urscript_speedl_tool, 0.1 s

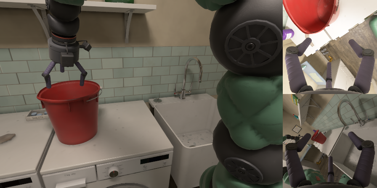R 640 177 804, -89 7 45, 46 23 86, 102. L -264 173 513, -27 93 26, 96 27 5, 102. Camera 1393, 1 39 92, 100 -2 0

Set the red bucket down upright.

halt
